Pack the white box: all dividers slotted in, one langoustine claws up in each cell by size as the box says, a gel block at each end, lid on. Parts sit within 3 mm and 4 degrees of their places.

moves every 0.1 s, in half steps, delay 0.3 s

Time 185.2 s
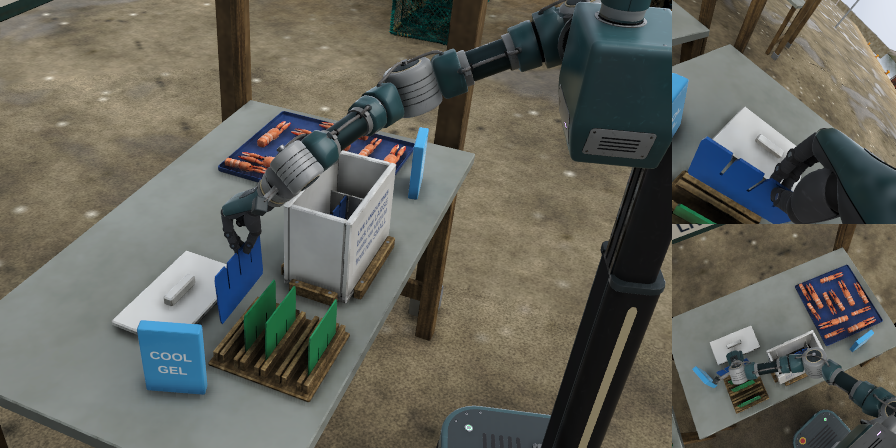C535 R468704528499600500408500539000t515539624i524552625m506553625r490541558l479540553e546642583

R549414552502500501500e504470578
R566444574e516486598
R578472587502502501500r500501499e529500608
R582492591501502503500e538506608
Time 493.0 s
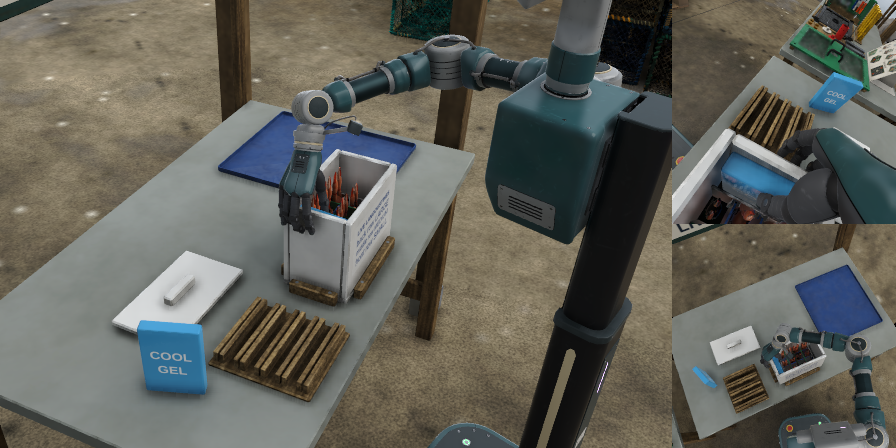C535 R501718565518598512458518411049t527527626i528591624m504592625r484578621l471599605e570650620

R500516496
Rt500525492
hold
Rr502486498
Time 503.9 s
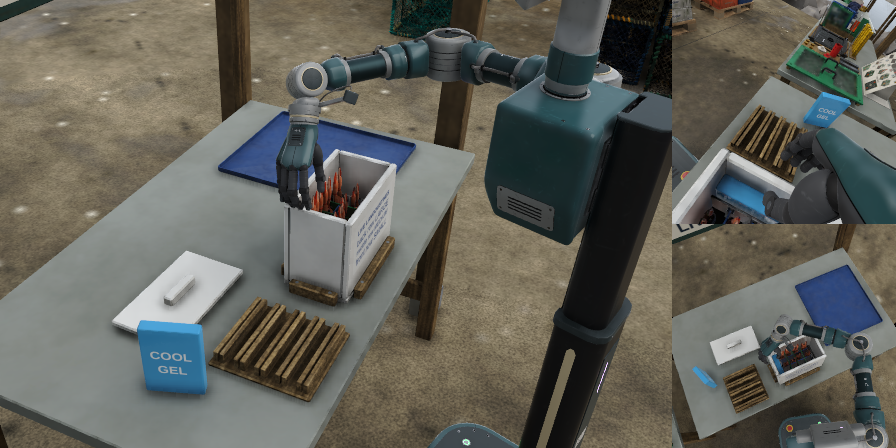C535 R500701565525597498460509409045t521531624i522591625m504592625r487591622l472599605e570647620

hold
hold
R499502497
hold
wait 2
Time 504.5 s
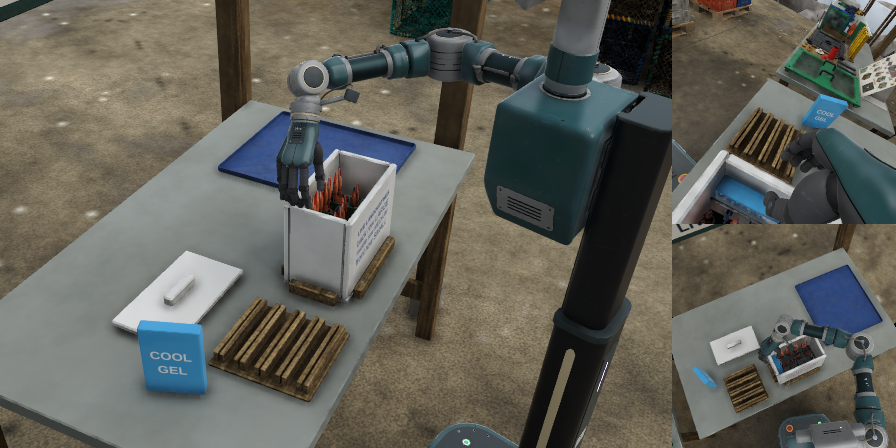C535 R500701565525597498460508409045t521531624i521591625m504592625r487591622l472599605e570647620

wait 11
Rt499495501i499502500m500495499r500499500
Rt498483503i498507501m500474491r500484497l501492503
Rt496469502i496511500m501459473r501462482l503466502
Rt495464498i495511498m502463458r502454458l507444482
Rt497473496i498506498m501480466r503469450l506453456
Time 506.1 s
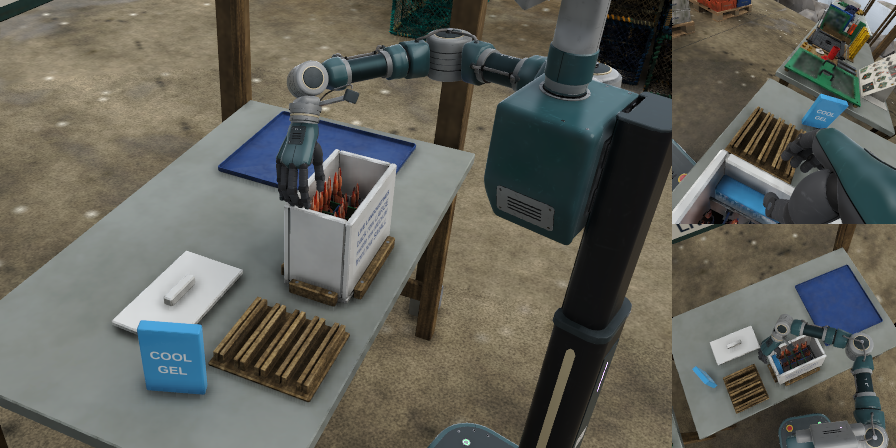C535 R500701565525597498460509409050t519520626i519597626m504573619r487580620l473592608e570647620

Rt498486497i498503499m500493482r502489466l503478456
Rm501498493r501499487l500499476
Rm500499494r500500497l499503492
R503500499t500507501i500497501l500501496
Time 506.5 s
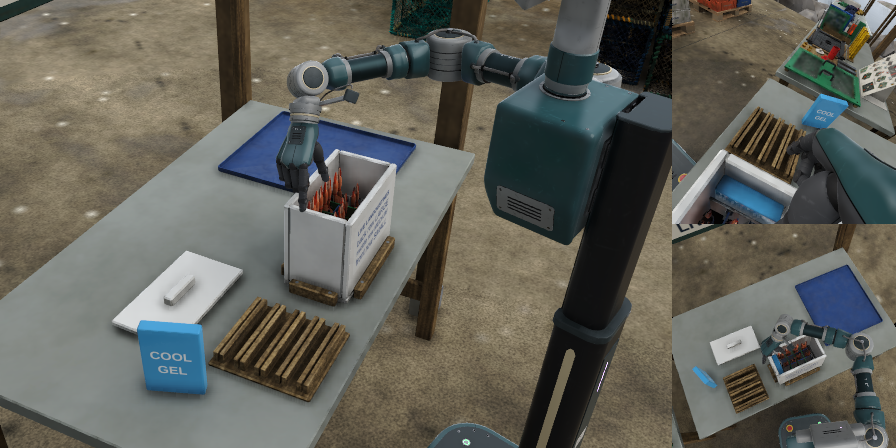C535 R500701565525597498460509409071t515489623i516605624m506544580r490540570l479537570e570647620

R505500507498500499500t500511502i499492502r500500499e503496504
R511502522496500500500t500512501i500489502
R519502545493500501500t500512500i500487500
R527504563491500500500t500510500i500489500
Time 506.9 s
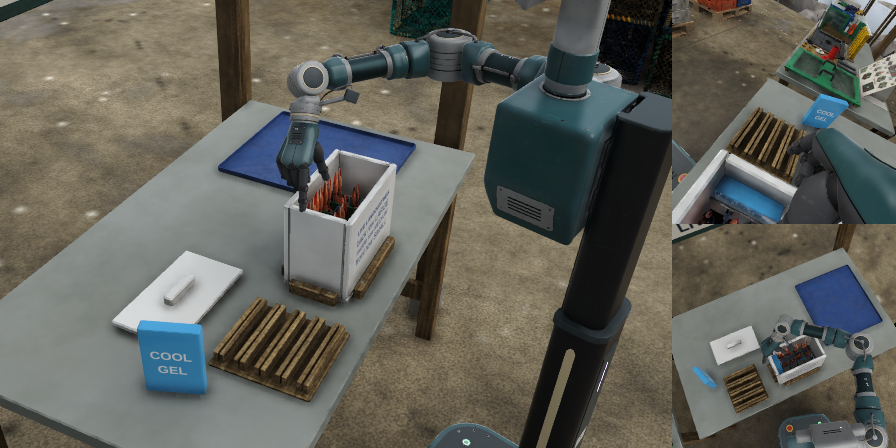C535 R501701566525597498460508409063t515494624i515602625m506543575r490540567l478539560e571647621

R530506574491502500500t500510500i500490500
R528506573491502500500t500512500i500489500e541512525
R522506556493502501500t500511500i500489500e533508519
R514502536t500509500i500489500e519504511
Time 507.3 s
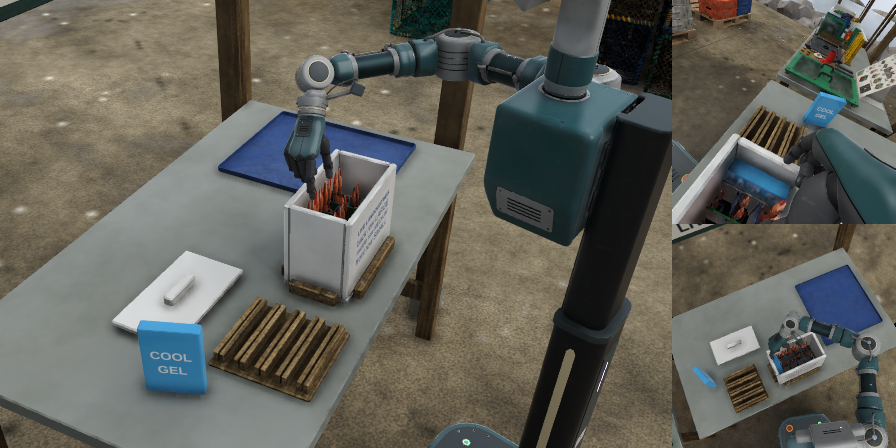C535 R505702577525596492460503408042t515508625i515586626m506543575r490540566l478539560e578649626

R508502514498500499500t500498500i500498500e507504504
Rt500504499i500493499m501500498r500500498l500500498
Rt500503500i500496500m500501500r499500500l500500499
Rt500504500
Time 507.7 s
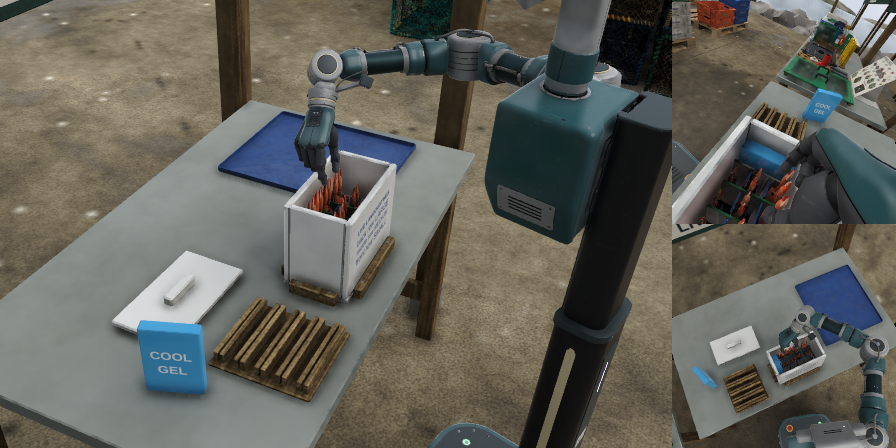C535 R509703586525596488459499409025t515518625i515574626m506543574r490540566l478539560e583650629

R501500498t500502500i500498500m500500501r500500501
R507500504503500504500i499500500l501500501
R516502513506500510500
R531506526510500519500i500501500
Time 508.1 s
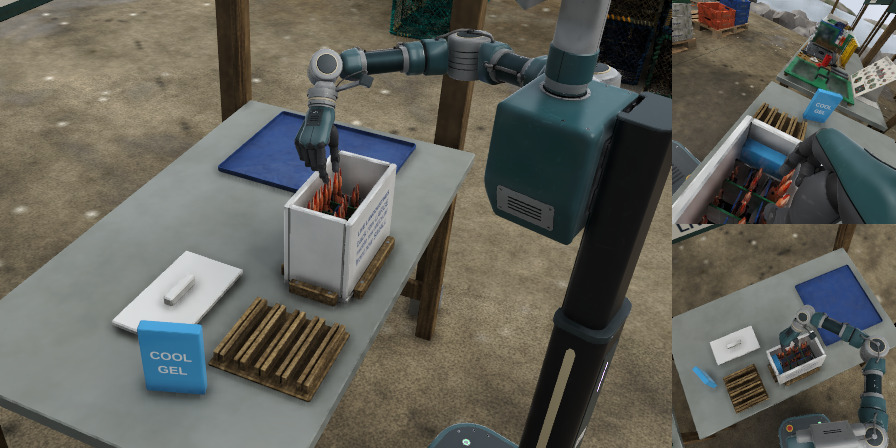C535 R508703586525596488459499409021t515521625i515571626m506544574r490540566l478539559e583650629

R548510541514500528500
R559512551517500535500
R562512553519500536500e613496536
R553524545516500532500e601502524
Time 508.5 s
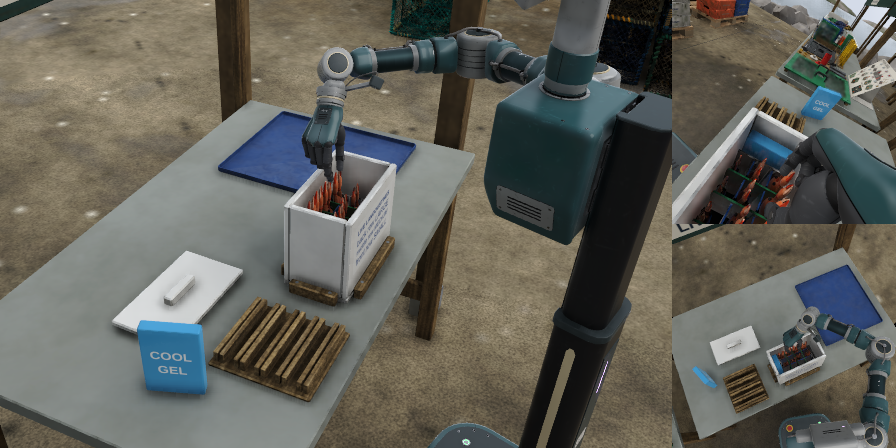C535 R513704592514599494459500409020t515522624i515571626m506543574r490540566l479539560e594650634

R540546536513500526500e580516513
R524562523509500517500e546524503
R510564510
R503556499
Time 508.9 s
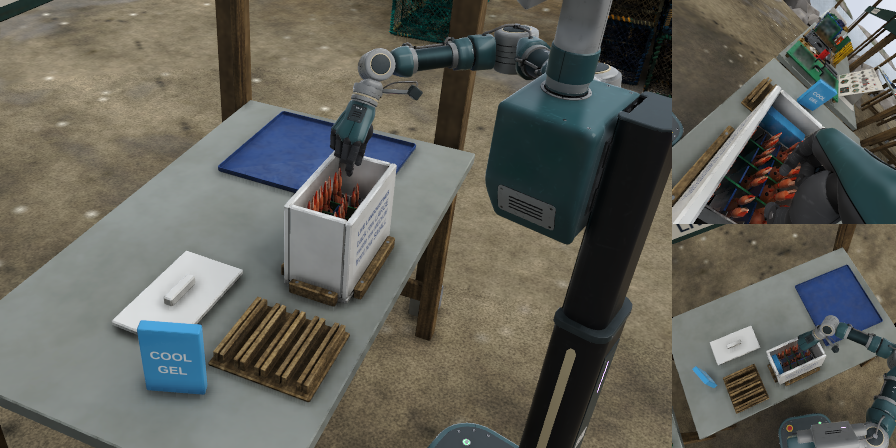C535 R524710602491599505459501409020t515522624i515571626m506543574r490540566l479539560e614651639

R500544496
R500524496
R499510497
hold
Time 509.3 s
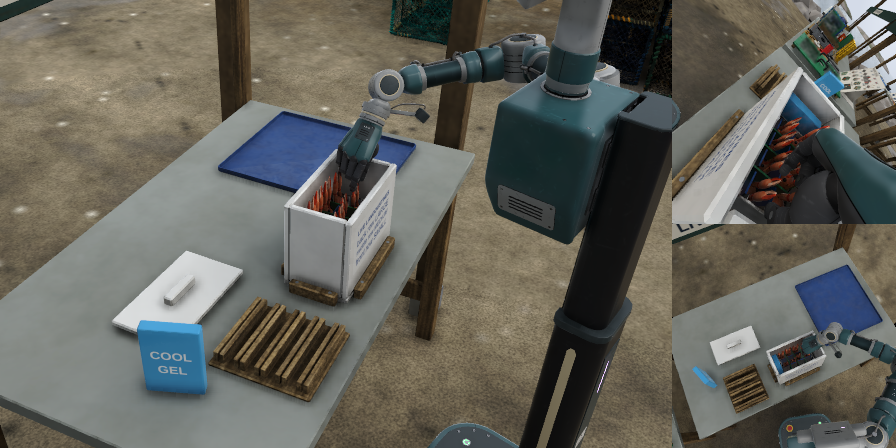C535 R525722604488599507460502409020t515522624i515571626m506543574r490540566l479539560e616656639

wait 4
R501496498
hold
hold
hold
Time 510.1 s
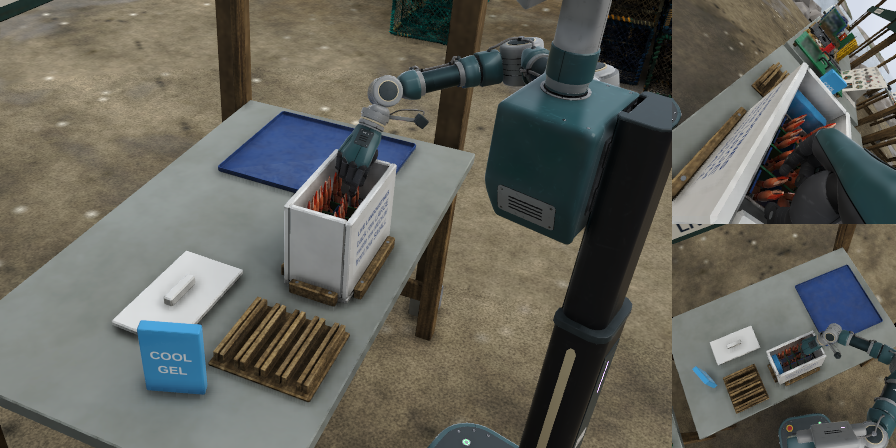C535 R525723604488599507459502409020t515522624i515571626m506543574r490540566l479539560e616657639

Rt500503500i500497500
R498500495t500505500i500494500
hold
Rt500504500i500495500
Rt500502499i500496499
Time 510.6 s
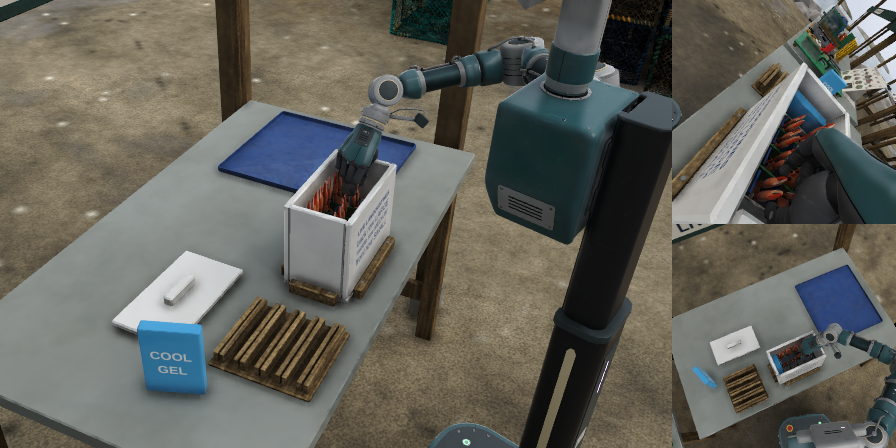C535 R525722604488599507459502409018t515524624i515570626m506543574r490540566l479539560e616657639

Rt500507499i501492498m500500497r500500497l500500498
hold
Rt501508498i501493498m500500497r500500497l501500497
R499496497m500500497r500500497
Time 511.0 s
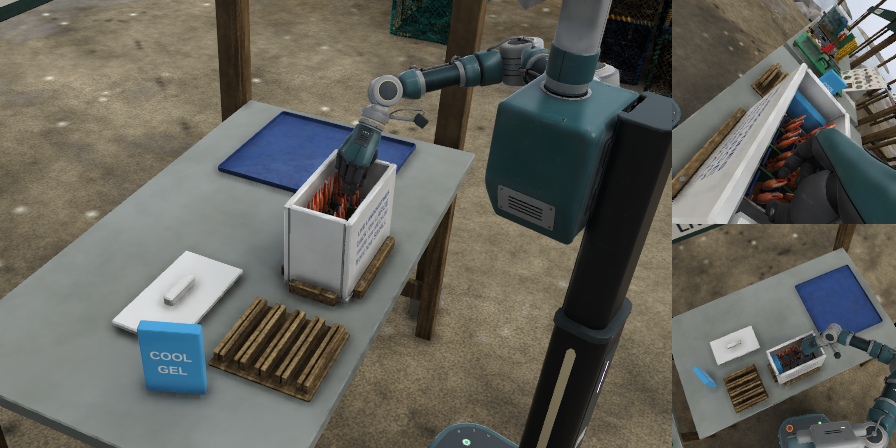C535 R524722603488599507459502409014t515526624i515566626m506543573r490540566l479539559e615657639

R496494495m500500497r500500497l501500497
R491494495m500500497r500500497
R490496494
R491498495t500507499m500500497r500501498l500501498
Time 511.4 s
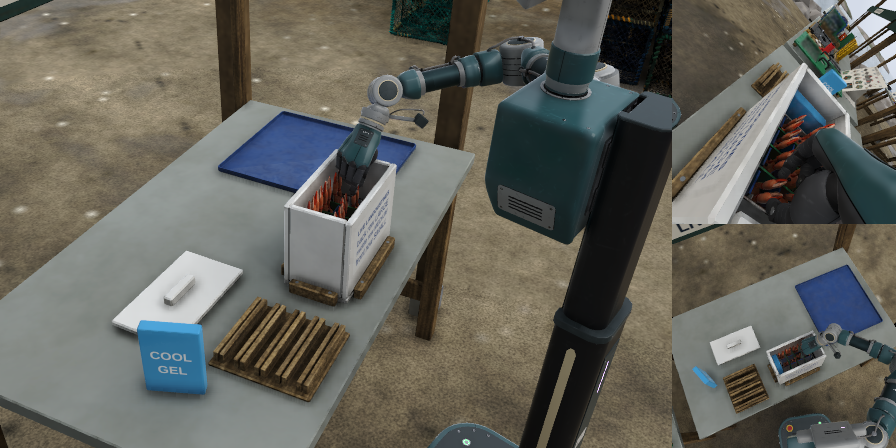C535 R524722603488599507459502409013t516527624i516566625m506543569r490540562l479539556e615657639

R493500496
R497502498
R499502497m500501499r499501499l500501499
R502502497
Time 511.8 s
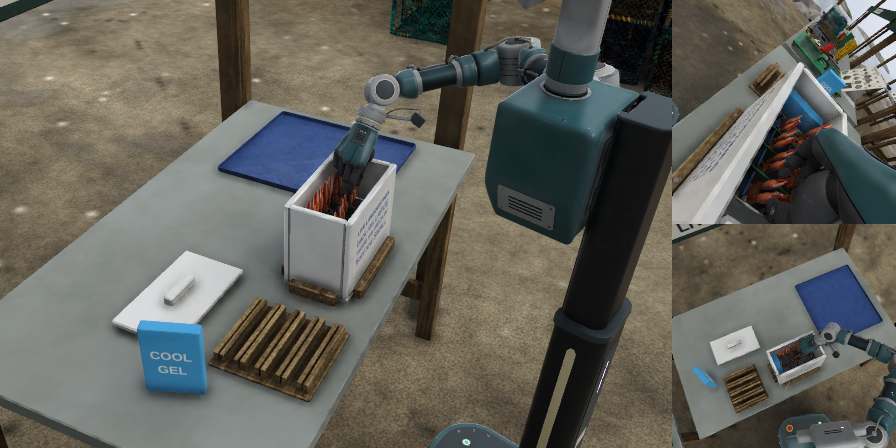C535 R522722603488599507459502409013t515527624i516566625m507543566r490540559l479540553e613657638

hold
Rr500501499
hold
hold
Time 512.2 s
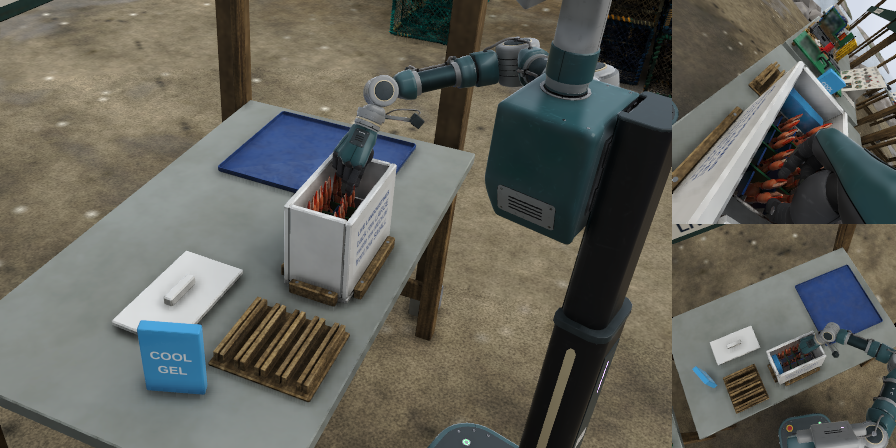C535 R522722603488599507459502409013t515527624i516566625m507544565r490542558l479541552e613657638

R500500500t500504499i500496499
Rt501500500i500499500r500499500
Rt500499500i500501500
Rt500498500i500502500
Rt500498500i500502500
Ri500502500
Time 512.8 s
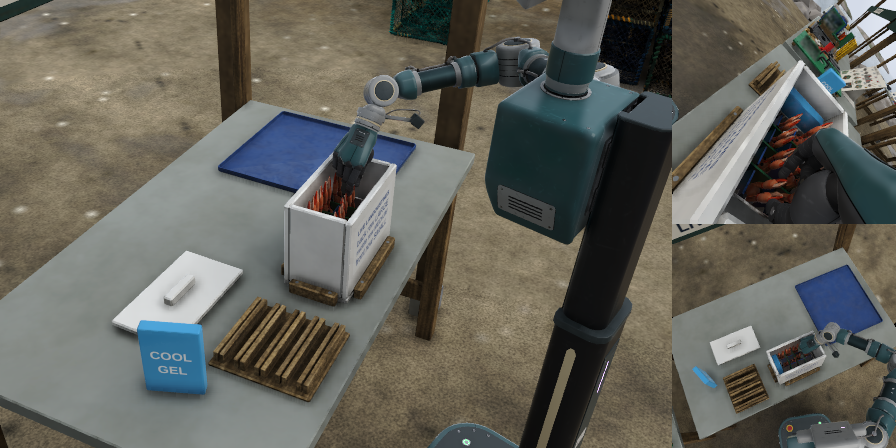C535 R522722603488599507459502409016t515525625i515567625m507544565r490541558l479541552e613657638

Rm500500501r500500501l500500501
R502492497m500499505r500500504l500499504
R502480497m500499505
R505468496498500495500m500500505r500500504l500499504
R510462494493500484500m500500502r500499503
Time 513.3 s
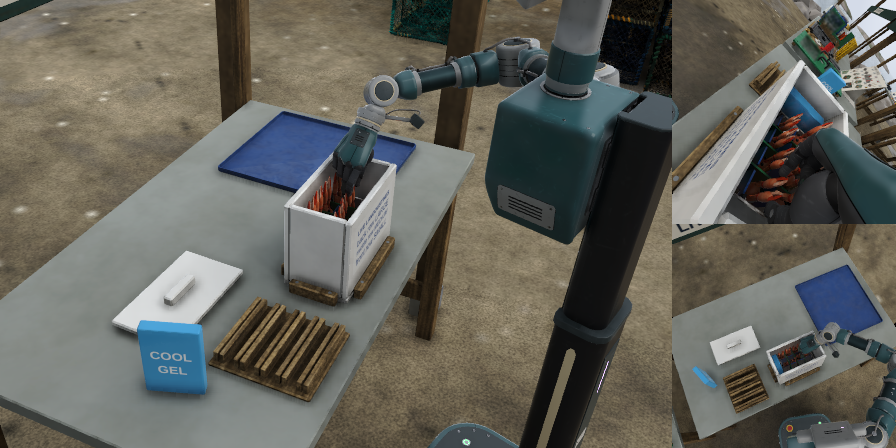C535 R522722603488599507459502409018t515524624i515569625m507544567r490541559l478540554e613657638

R517470491487500470500m500500502r500500502l501499502
R525486489480500457500m500500502r500500502l501500502e463488496
R531496485479500452500m500500502r500500502
R531502485479500452500m500500502l500500501
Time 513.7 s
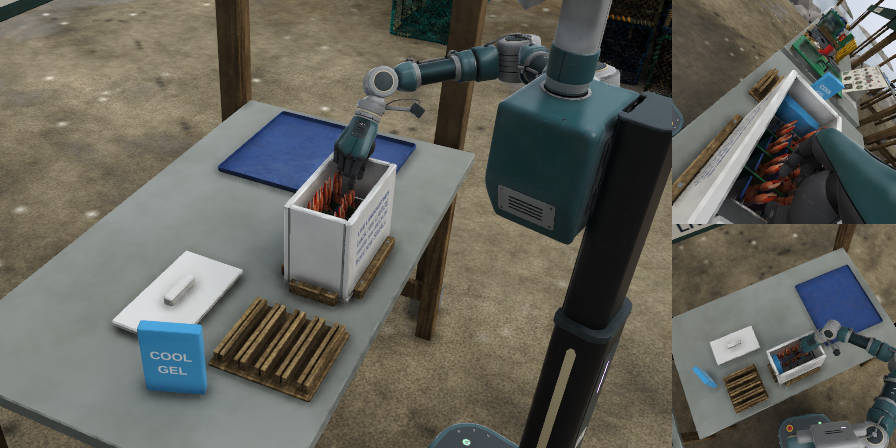C535 R525716602498600503459501409018t515524624i515570625m507543571r490540564l478539558e612655639

R527500488481500460500
R519502490487500470500
R510500494494500483500
R505500496
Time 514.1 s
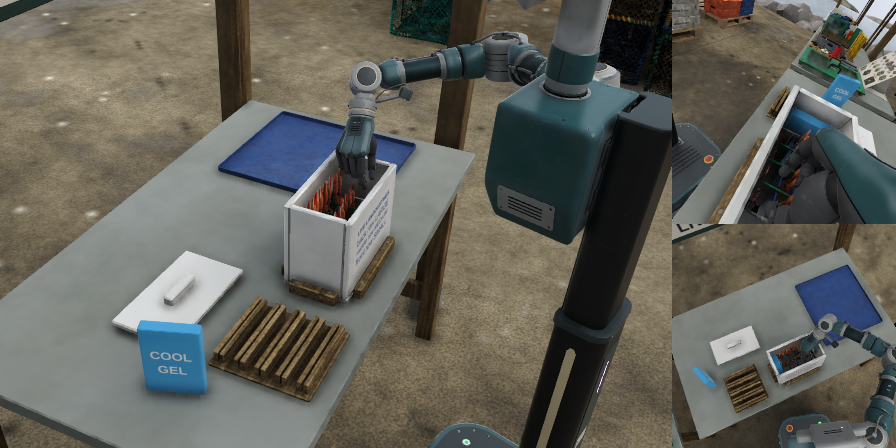C535 R532716600532594487459501409018t515524624i515570625m507543574r490540566l479539559e604655637

hold
hold
hold
hold
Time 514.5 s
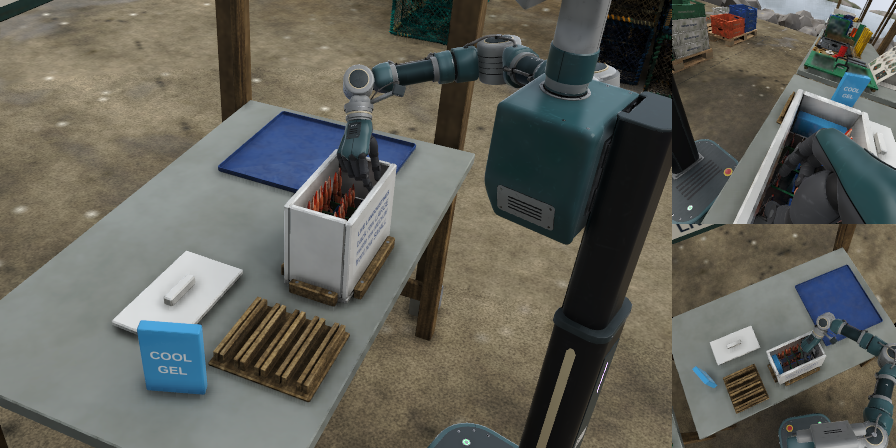C535 R533716599536592485460501409018t515524624i515570625m507543574r490540566l479539559e602655636

hold
R501506498503500506500t500503500i500498500
R502514497507500513500t500507499i500493499m500500499r500500498l500500498
R504526497511500522500t500502500i500498500m500500501r500500501l501500500
R505536498514500528500r500500501l500500501
R504542500513502526500
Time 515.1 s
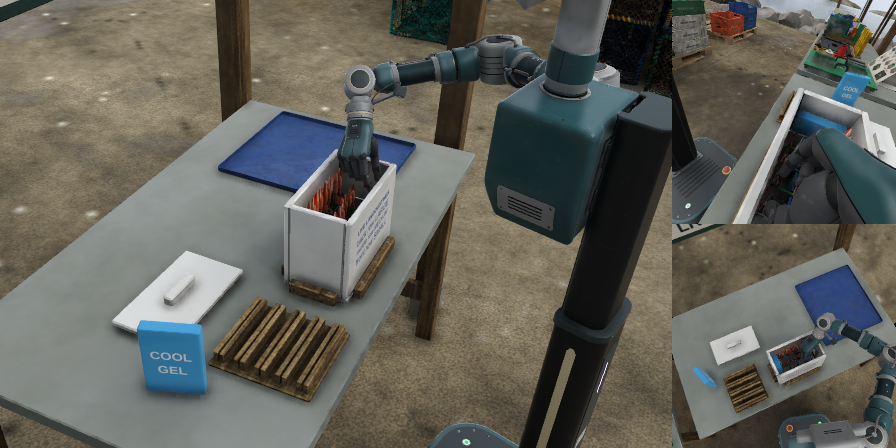C535 R533717599533594487460502409014t515526624i515567625m507543573r490540565l478539559e604656637

R503540499510500519500e526508503
R501534498506500510500
R501526498
R503516495
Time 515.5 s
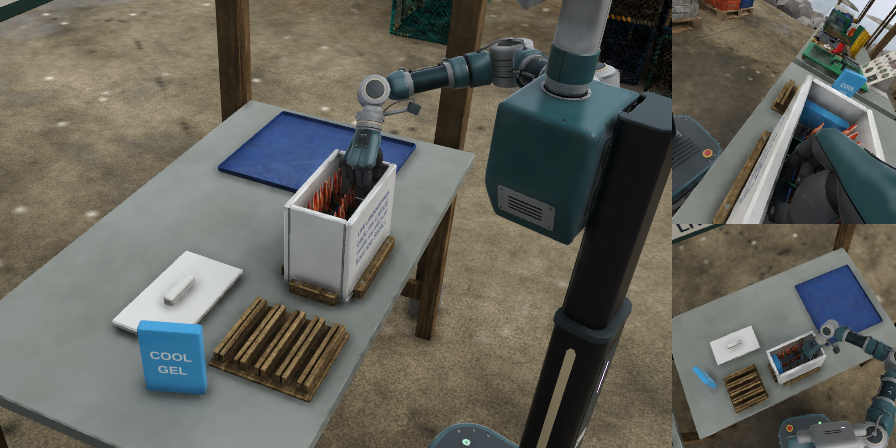C535 R534726600516599496459502409014t515526624i515567625m507543574r490540566l478539560e610658638

R506506494
hold
Rl501500500
hold
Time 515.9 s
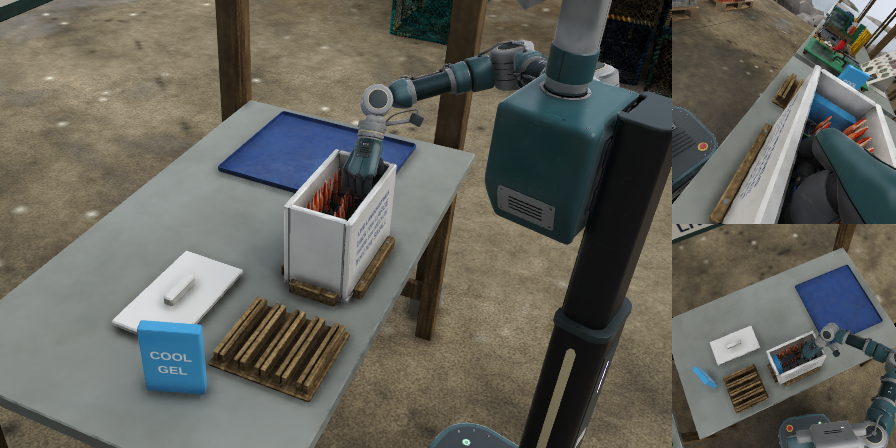C535 R534729600515599496459503409014t515526624i515567625m507543574r490540566l478539560e611659637

hold
Rt500505500i500495500
hold
Rt500502500i500498500
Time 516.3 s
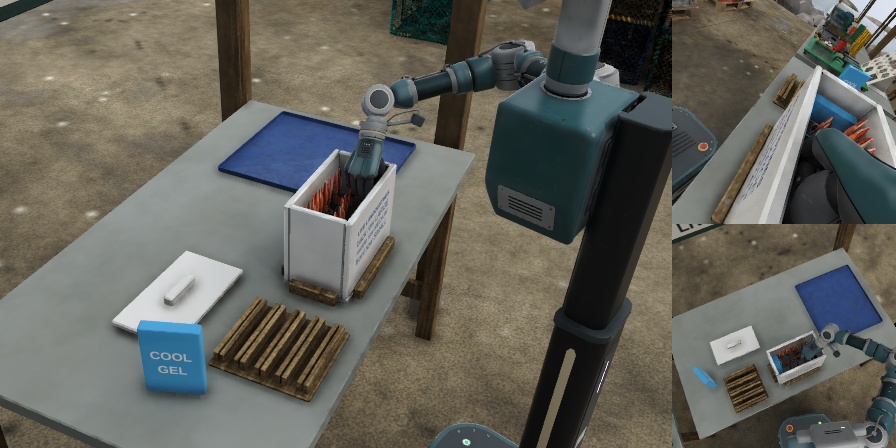C535 R534729600515599496459503409014t515526624i515567625m507543574r490540566l479539560e611659638

Rt500504499i500496499m500500498r500500498l500500498
Rm500500497r500500497l500500497
Rt500506499i500494499m500500497r500500497
Rm500500497r500500497l500500498
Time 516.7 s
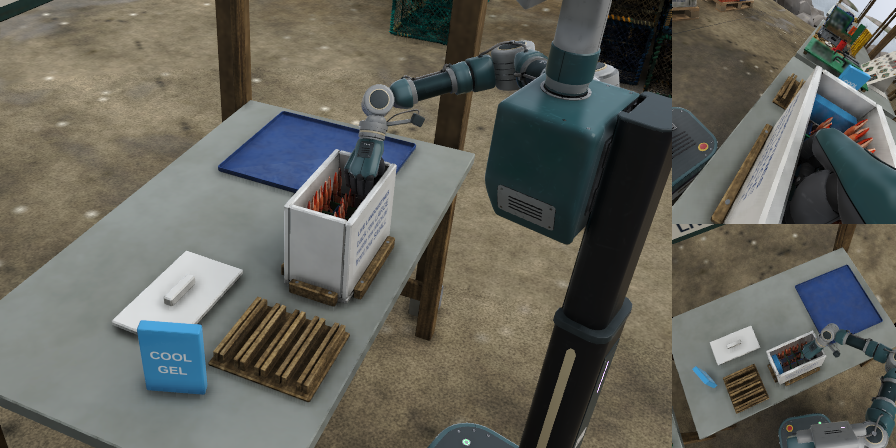C535 R534729600515599496459503409010t515529625i515565626m507543573r490540565l479539559e611659638

Rm500500497r500501498l500501498
hold
R501498498
hold
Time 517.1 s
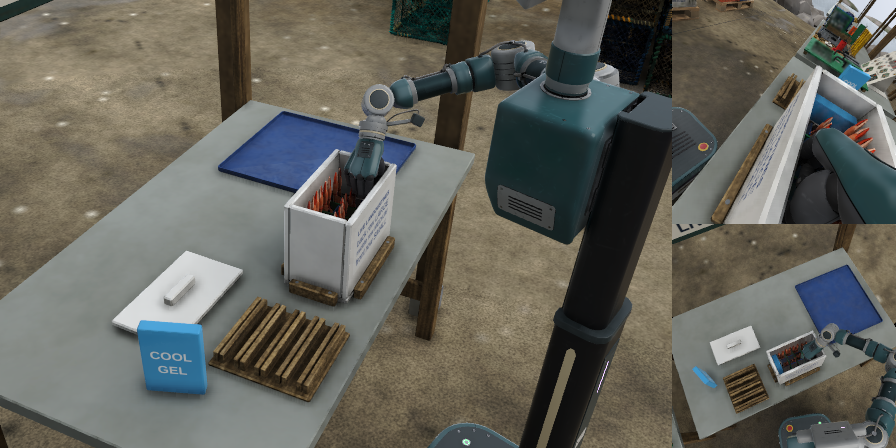C535 R534729600515599496459503409009t515529625i515564626m507543570r490540562l479539556e611659638

R497494496
R494494494t500505499
R490496494t500504499i501496499
R490500494
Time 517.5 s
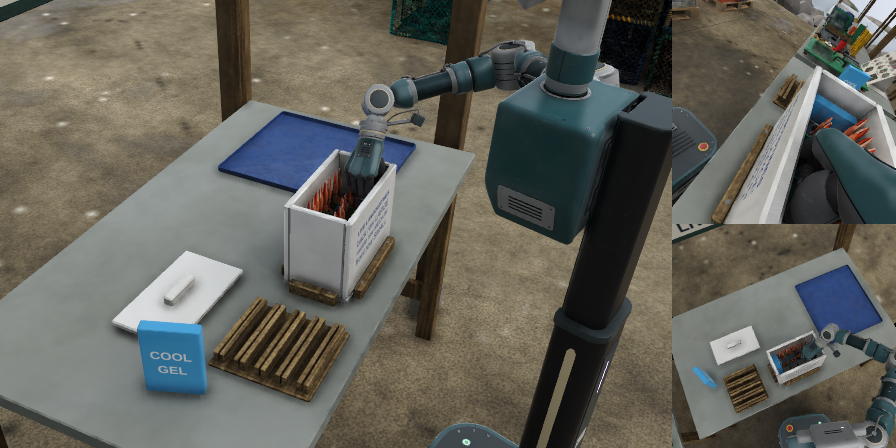C535 R534728600515599496459503409009t515529625i515564626m507543569r490541561l479540555e611659638

R491500495
R496500495t500505499
R497502496i500495499
R499502497i500495498
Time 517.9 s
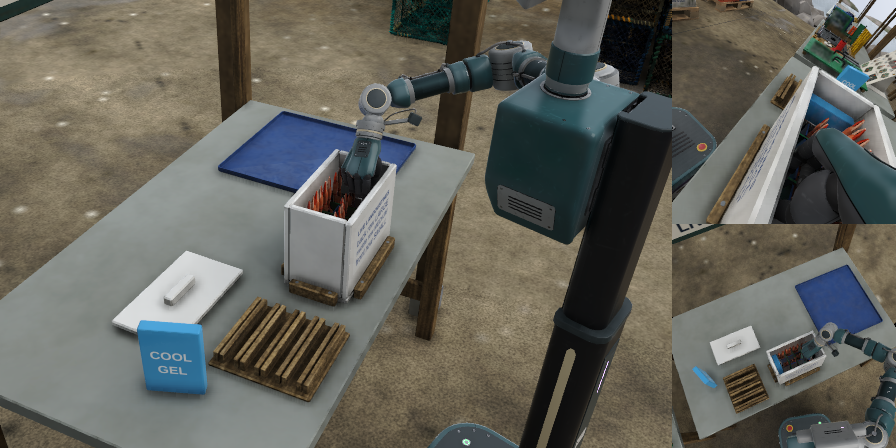C535 R532728599515599496459503409010t515529625i515564626m507543569r490541561l479540555e609659637

Rr500500499
R501500498
hold
hold
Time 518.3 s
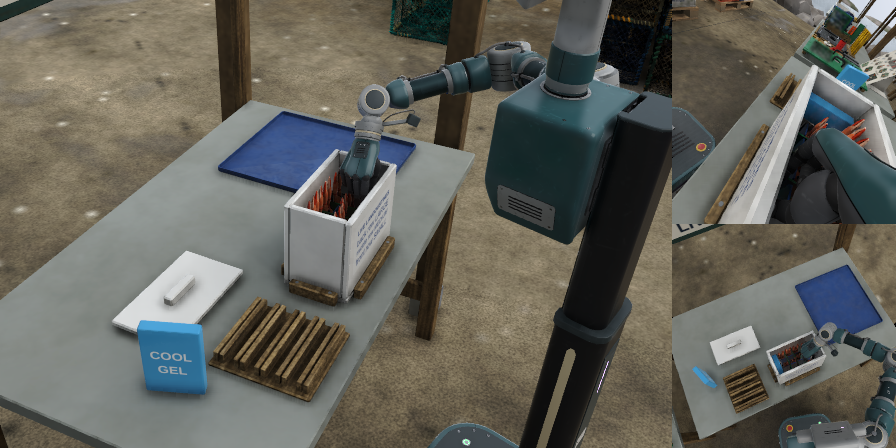C535 R532729599515599496459503409009t515529625i515564625m507543569r490541561l479540555e609659637

hold
Rt500503499i500498499
Rt500499500i500499500
Ri500501500
Rt500498500i500502500
Rt500498500i500502500
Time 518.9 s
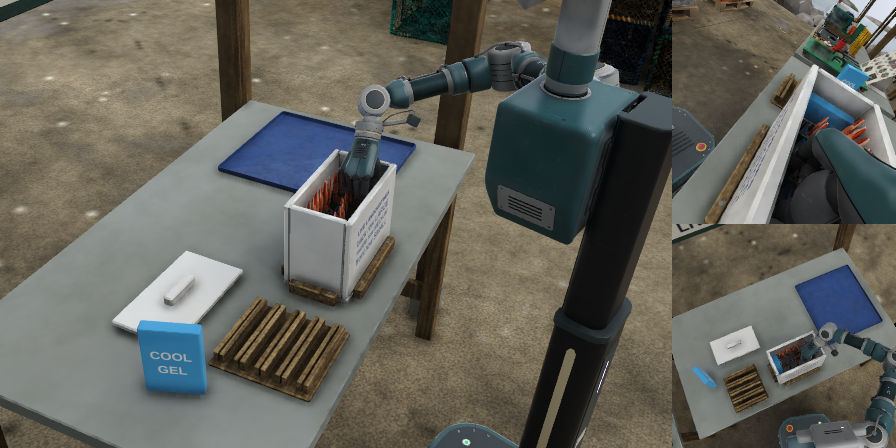C535 R532729599515599496459503409010t515529625i515565625m507543569r490541561l479540555e609659637

Rt500498500i500502500
Ri500501500
hold
R500494496
R500484496
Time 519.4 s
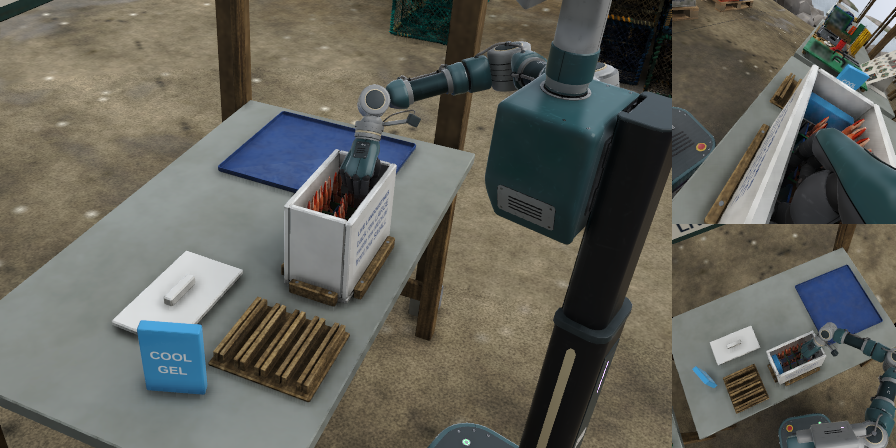C535 R532729599515599496459503409014t515526625i515567625m507543569r490541561l479540555e609659637

R501464498t500499500m500500502r500500502l500500501
R501444498l500499502
R490432492m500500502r500500504l500499503e494468506
R475430484497500496500t501500500m499500502r500500502
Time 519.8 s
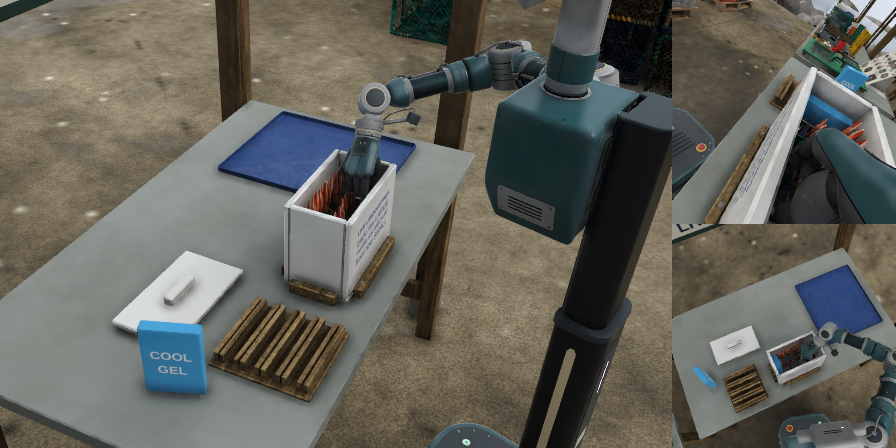C535 R532726599515599496459503409015t515526625i515567625m507543569r490541561l479540555e609658637

R452436475495500493500m499500502r500500502l500500502
R432448466491498491500m500500502r500500502
R423458462492498489500m500500502
R426464461492500489500e415486468
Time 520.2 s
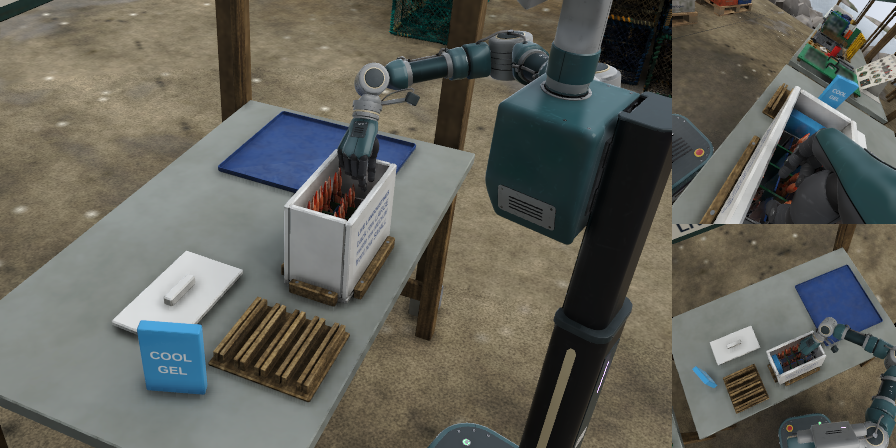C535 R526711596518598494459502409015t515525625i515568625m506543572r491541565l478539559e605653638

R439470466495500493500m500501501e430490470
R458478477496500495500e449494476
R478488486
R492494493
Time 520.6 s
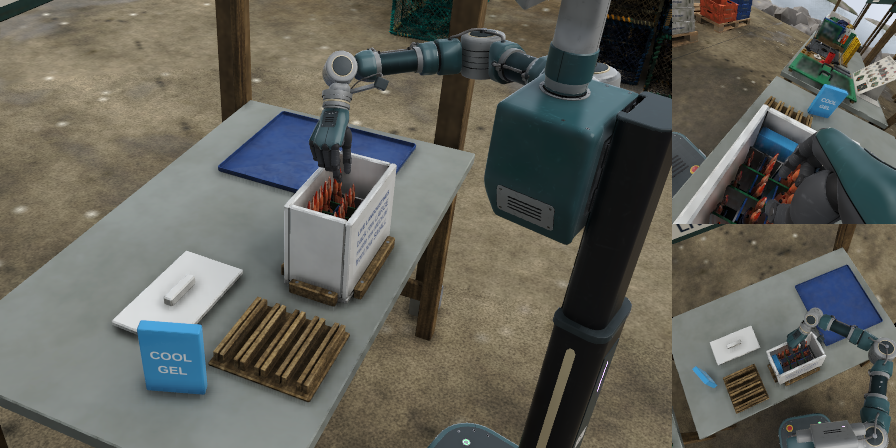C535 R513705590524597490460500409015t515525625i515568625m506543574r491541566l478539559e588650632

R498498495500500500500
hold
hold
R501500498
